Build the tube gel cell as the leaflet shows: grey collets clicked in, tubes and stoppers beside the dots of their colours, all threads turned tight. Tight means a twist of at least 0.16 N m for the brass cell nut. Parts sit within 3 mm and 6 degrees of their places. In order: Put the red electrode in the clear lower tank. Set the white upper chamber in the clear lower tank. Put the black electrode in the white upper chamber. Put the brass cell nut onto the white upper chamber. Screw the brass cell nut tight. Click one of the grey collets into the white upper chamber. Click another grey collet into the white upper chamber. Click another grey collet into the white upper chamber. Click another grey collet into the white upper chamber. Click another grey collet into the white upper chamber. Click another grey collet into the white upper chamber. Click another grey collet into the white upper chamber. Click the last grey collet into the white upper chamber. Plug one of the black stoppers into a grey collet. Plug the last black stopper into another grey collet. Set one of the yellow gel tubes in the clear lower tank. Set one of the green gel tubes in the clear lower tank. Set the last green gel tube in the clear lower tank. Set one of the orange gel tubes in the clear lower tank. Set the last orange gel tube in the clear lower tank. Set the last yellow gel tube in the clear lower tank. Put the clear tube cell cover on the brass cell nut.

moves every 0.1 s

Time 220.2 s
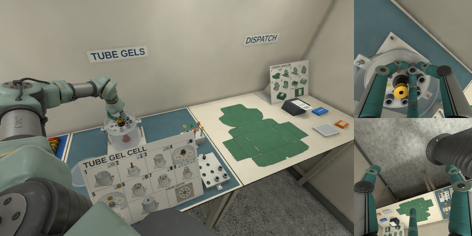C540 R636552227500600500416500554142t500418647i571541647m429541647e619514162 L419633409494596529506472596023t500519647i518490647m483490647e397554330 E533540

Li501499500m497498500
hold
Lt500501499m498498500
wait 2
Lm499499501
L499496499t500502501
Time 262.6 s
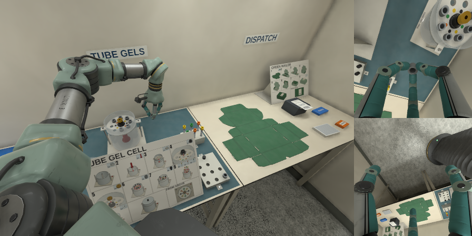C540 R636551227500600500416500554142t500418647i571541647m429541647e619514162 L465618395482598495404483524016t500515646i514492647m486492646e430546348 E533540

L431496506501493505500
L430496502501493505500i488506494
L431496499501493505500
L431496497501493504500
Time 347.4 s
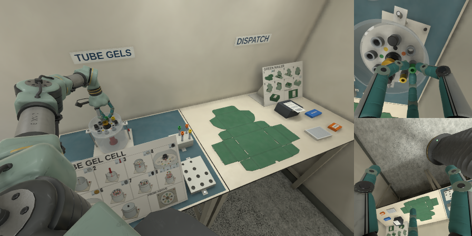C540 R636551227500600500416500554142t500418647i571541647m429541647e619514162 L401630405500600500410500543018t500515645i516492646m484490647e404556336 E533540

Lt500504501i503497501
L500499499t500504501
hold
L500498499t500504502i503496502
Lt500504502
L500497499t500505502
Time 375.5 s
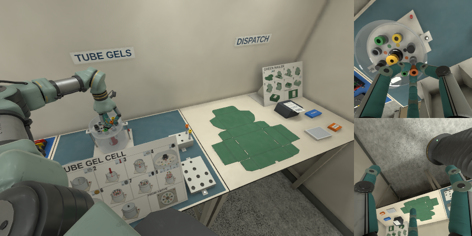C540 R636552227500600500416500554142t500418647i571541647m429541647e619514162 L417626387500600500595500533012t500515646i512494646m488494646e390554323 E533540

L499513498
L500509498
hold
hold
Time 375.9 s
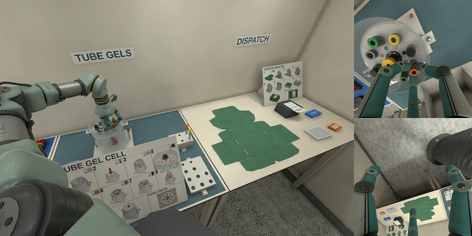C540 R636552227500600500416500554142t500418647i571541647m429541647e619514162 L416630387500600500595500533012t500515646i512494646m488494646e390555324 E533540

hold
hold
Lt500491496i494506496m507506496
Lt500497499i498502499m502502499
Lt500501500i501500500m499500500
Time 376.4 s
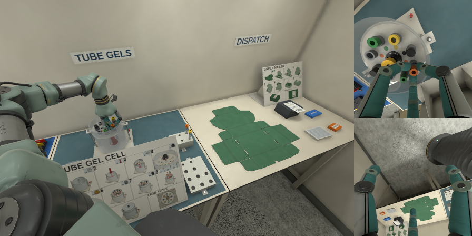C540 R636552227500600500416500554142t500418647i571541647m429541647e619514162 L416630387500600500594499533013t500516646i513494646m488493646e390555324 E533540

Lt500502500i502499500m498499500
Lt500503500m498499500
L500499499i502499500
hold
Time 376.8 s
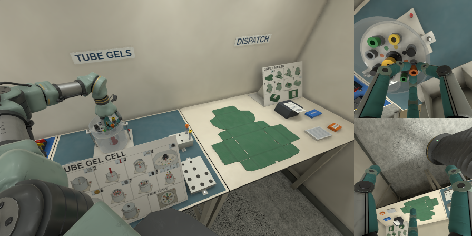C540 R636552227500600500416500554142t500418647i571541647m429541647e619514162 L416630387500600500594499533016t500517646i514494645m486492646e390555324 E533540

Lt500503500i502498500
hold
L500498499t500504501
hold
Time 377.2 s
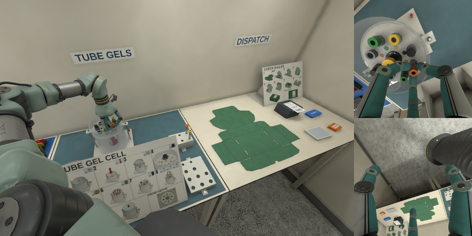C540 R636552227500600500416500554142t500418647i571541647m429541647e619514162 L416630387500600500595500533016t500517645i514494645m486492646e390555324 E533540

Lt500505502i502497501
L500497499i502497501
L500494499
L501489499
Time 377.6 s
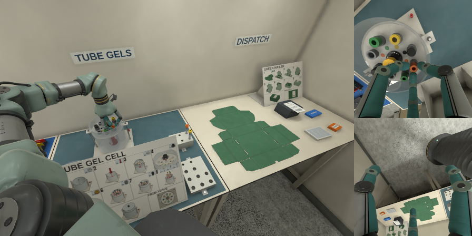C540 R636552227500600500416500554142t500418647i571541647m429541647e619514162 L416629387500600500595500533020t500520646i515491646m486492646e390555323 E533540

L501481499t500504501
L503476499t500502501i500501500
L513476501500496500500t500498500m498499500
L527482502500492500500i501500500
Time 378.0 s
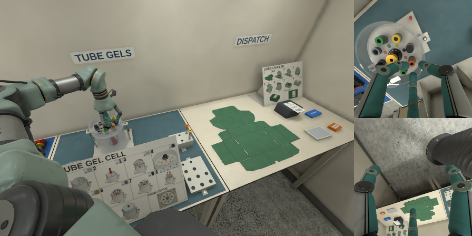C540 R636552227500600500416500554142t500418647i571541647m429541647e619514162 L419622387501600500594499535021t500521647i516492646m485492646e390554323 E533540

L546489506500487500500m498499500
L559497508500484500500i501499501m499499500e532487529
L567502510500482500500
L568505510500481500500
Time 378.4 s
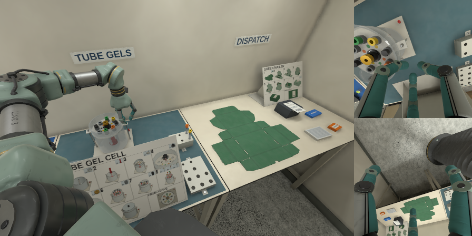C540 R636552227500600500416500554142t500418647i571541647m429541647e619514162 L438621391500600500586500551023t500520647i517491647m484491646e398550331 E533540

L569507509500481500500
L568508509500481499500
L568509509500481499500
L568508509501481499500
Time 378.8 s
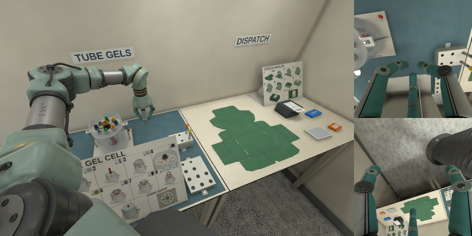C540 R636552227500600500416500554142t500418647i571541647m429541647e619514162 L462625395500600500572500569023t500520647i517491647m484491646e414549342 E533540

L568509509501481500500
L568509509501481500500
L568509510500481500500
L568509510500481499500
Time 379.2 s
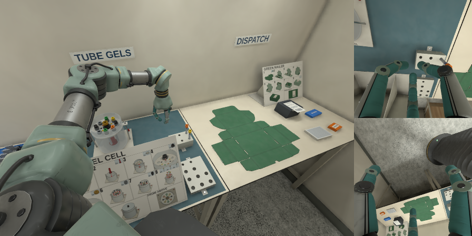C540 R636552227500600500416500554142t500418647i571541647m429541647e619514162 L485628398500600500555500584023t500520647i517491647m484491646e433551350 E533540

L567510509500481499500
L565512509501482500500
L557514507501484500500
L547515506501487500500
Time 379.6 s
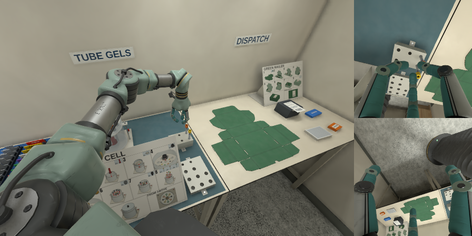C540 R635552227500600500416500554142t500418647i571541647m429541647e618514161 L507633402500600500536500593023t500520647i517491647m484491646e456556353 E533540

L531514504501491499500
L518512502501494499500
hold
L500503499
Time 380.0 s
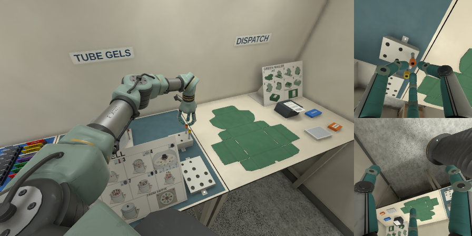C540 R635552227500600500416500554142t500418647i571541647m429541647e618514161 L513637403500600500529500596023t500520647i517491647m484491646e466560352 E533540

L498500499500500500500
hold
hold
hold
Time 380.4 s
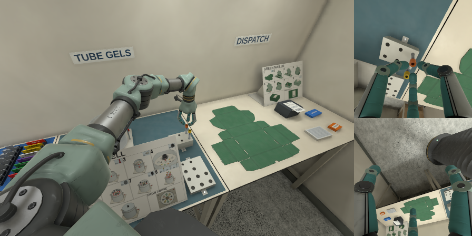C540 R635552227500600500416500554142t500418647i571541647m429541647e618514161 L513637403500600500529500596023t500520647i517491647m484491646e467560352 E533540

hold
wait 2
L497498500
hold
hold
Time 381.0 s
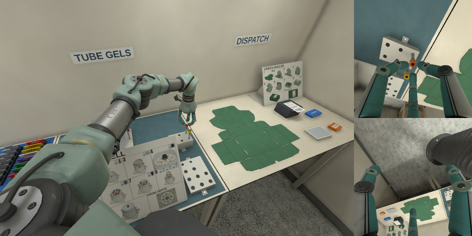C540 R635552227500600500416500554142t500418647i571541647m429541647e618514161 L513637403500600500529500596023t500520647i517491647m484491646e467560352 E533540

hold
hold
L498503498
L498508498
L498515498
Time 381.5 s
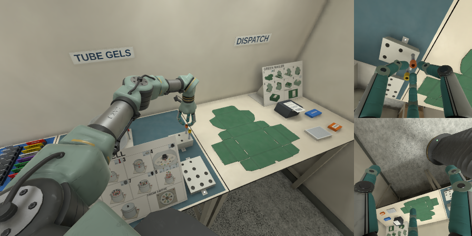C540 R635552227500600500416500554142t500418647i571541647m429541647e618514161 L513639403500600500529500596023t500520647i517491647m484491646e467561352 E533540

L498518499
L499517499
L498512499
L499506499
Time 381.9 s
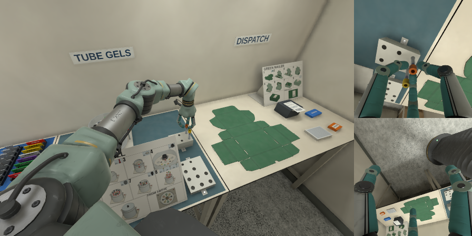C540 R635552227500600500416500554142t500418647i571541647m429541647e618514161 L513644403500600500529500596023t500520647i517491647m484491646e468565352 E533540

hold
hold
Lt500496500i496502500m503502500
Lt500495500i495502500m504502500
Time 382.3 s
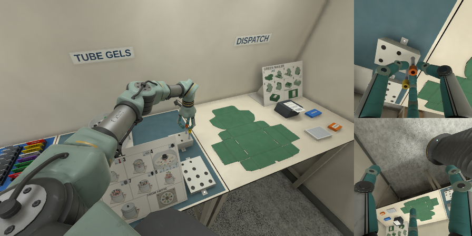C540 R635552227500600500416500554142t500418647i571541647m429541647e618514161 L513645403500600500529500596019t500518647i515491647m485491646e468566351 E533540

Lt500495500i495502500
Lt500495500i495503500m504502500
Lt500498499i497502499m502501499
Lt500495497i492505495m507504496
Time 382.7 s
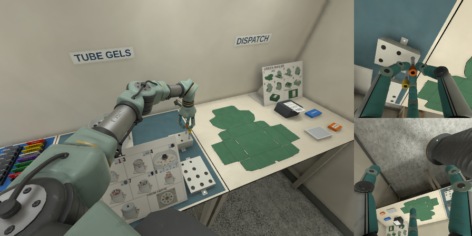C540 R635552227500600500416500554142t500418647i571541647m429541647e618514161 L513645403500600500529500596014t500515647i513493648m486492647e468566352 E533540

Lt500491495i487507492m513507493
Lt500489495i486507492m514508492
L498497499t500490495i487507492
L498491499
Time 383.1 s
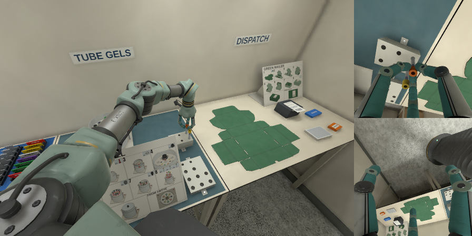C540 R635552227500600500416500554142t500418647i571541647m429541647e618514161 L513645403500600500529500596012t500514646i512494646m487493646e468566351 E533540

L498483499
L498472499i488506493
L497462498
L495453499
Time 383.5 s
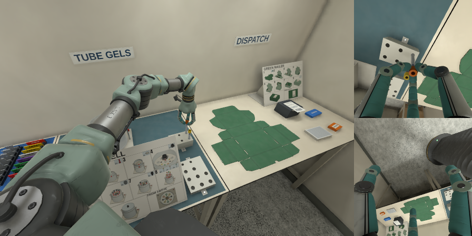C540 R635552227500600500416500554142t500418647i571541647m429541647e618514161 L513635403500600500529500596012t500513646i512494646m487493646e466561352 E533540

L490449498500499500500
L477448498500497500500
L463450497500495500500
L449457497500492500500
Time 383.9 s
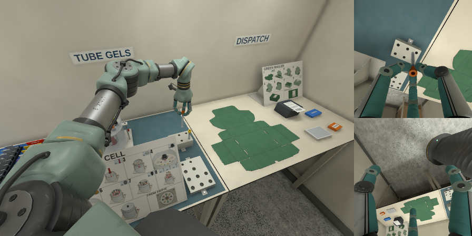C540 R635552227500600500416500554142t500418647i571541647m429541647e618514161 L505618403500600501526499597012t500513646i512494646m487493646e457549353 E533540

L441466497499491500500
L435474497499490500500
L434479497499490500500
L433482497500490500500
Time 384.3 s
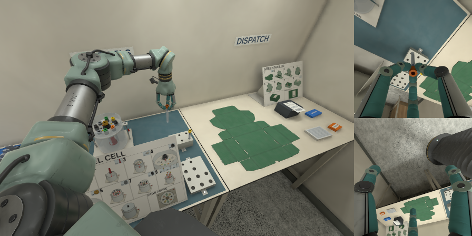C540 R636552227500600500416500554142t500418647i571541647m429541647e619514161 L484609402500600500514500599012t500513646i512494646m487493646e439543350 E533540

L433483496500490500500
L433484496500490500500
L433484496500490500500
L433484496499490501500i487505493
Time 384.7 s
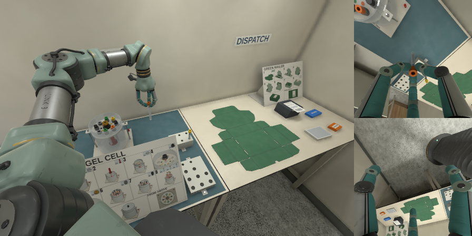C540 R636552227500600500416500554142t500418647i571541647m429541647e619514162 L461604401501600501502499600012t500513646i512494646m487493646e421541344 E533540

L433484496499490501500
L433484497500490501500
L433484497500490500500
L433484496500490500500
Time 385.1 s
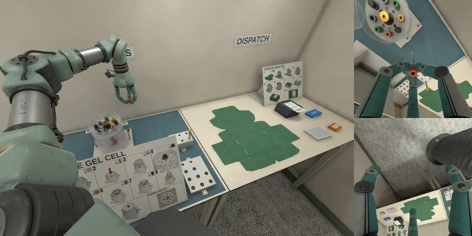C540 R636552227500600500416500554142t500418647i571541647m429541647e619514162 L438599400500600500490500600012t500513646i511493646m487493646e408541337 E533540

L433484496500490500500
L433484496500490501500
L433485496500490501500
L434489496500490501500
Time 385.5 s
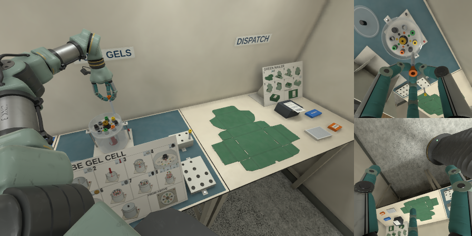C540 R636552227500600500416500554142t500418647i571541647m429541647e619514162 L415594399500600500478500598012t500513646i511493646m487493646e400542331 E533540

L435494496500490500500
L443502496500491500500
L454510497500493500500
L470514497
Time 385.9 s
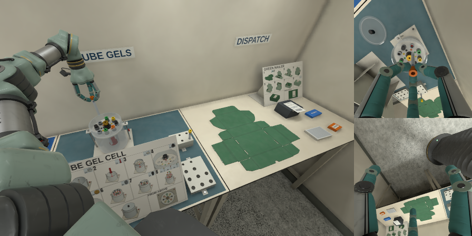C540 R636551227500600500416500554142t500418647i571541647m429541647e619514162 L397596398501600500469500595012t500513646i511493646m487493646e396544328 E533540

L484514498500498501500
L495508498
hold
hold
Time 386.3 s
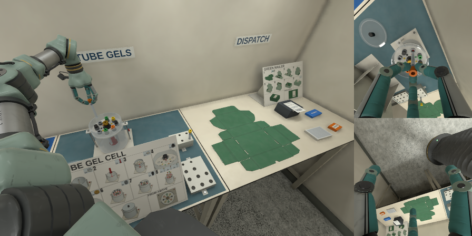C540 R636551227500600500416500554142t500418647i571541647m429541647e619514162 L394599398500600500468500595012t500513646i511493646m487493646e395545328 E533540

hold
Lt499491496m514508492
hold
hold
L501498498
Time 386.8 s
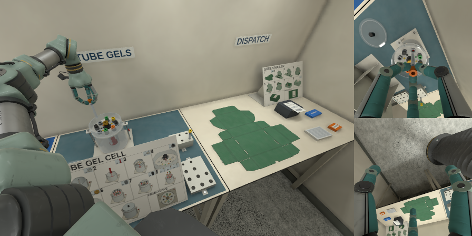C540 R636551227500600500416500554142t500418647i571541647m429541647e619514162 L394599398500600500468500595012t500513646i511493646m487493646e395545328 E533540

L502498498
hold
hold
hold
L500503499
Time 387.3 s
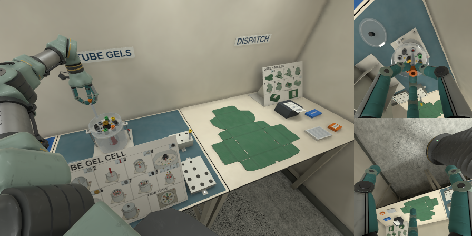C540 R636552227500600500416500554142t500418647i571541647m429541647e619514162 L395599398500600500468500595012t500513646i511493646m487493646e395545328 E533540

L501509499t499491496i488505494m515508491
L501516499
L501519499
L500517499
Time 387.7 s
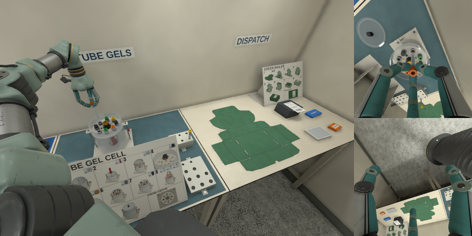C540 R636552227500600500416500554142t500418647i571541647m429541647e619514162 L395604398500600500468500595012t500514646i511493646m487493646e395547328 E533540

L500513499
L500509499
L500506498
L501503498
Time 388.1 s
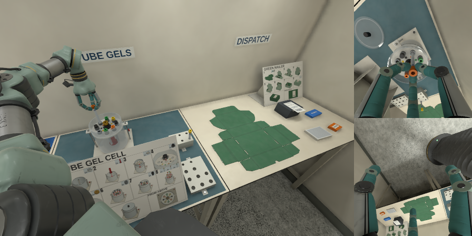C540 R636552227500600500416500554142t500418647i571541647m429541647e619514162 L395609399500600500468500595012t500514646i511493646m487493646e395549328 E533540

hold
hold
hold
L500504499
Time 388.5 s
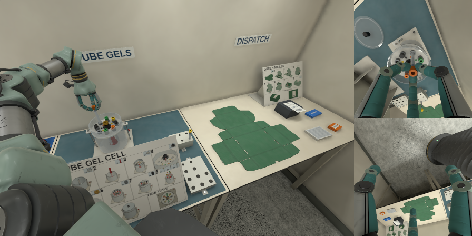C540 R636551227500600500416500554142t500418647i571541647m429541647e619514162 L395609398500600500468500595012t500514646i511493646m487493646e395549328 E533540

L499511498
L499523498
L499532498
L499538498
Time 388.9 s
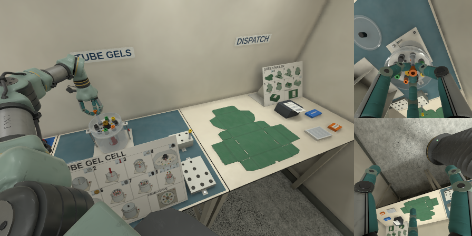C540 R636552227500600500416500554142t500418647i571541647m429541647e619514162 L395618398500600500468500595012t500514646i511493646m487493646e395551328 E533540

L499537498
L499529498
L500521498
L500513498
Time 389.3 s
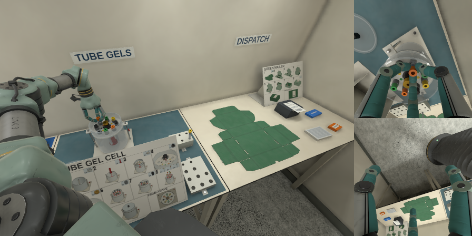C540 R636551227500600500416500554142t500418647i571541647m429541647e619514162 L394628398500600500468500595012t500514646i512493646m487493646e396554329 E533540

L500508498
L500504498
hold
hold
hold
